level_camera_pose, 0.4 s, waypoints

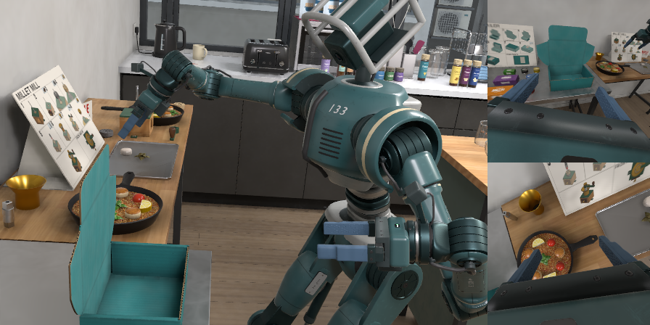R -261 420 1352, -55 83 7, 15 2 99, 110. L 168 399 763, -96 17 22, 24 15 96, 110. Base. Camera 621, 3 34 94, 100 -8 0
R435605588445583507515502599110 L542600441404517522524515596110 B500500500

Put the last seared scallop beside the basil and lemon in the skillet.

R438601596446584507515501599110 L542600441404517521524515596110
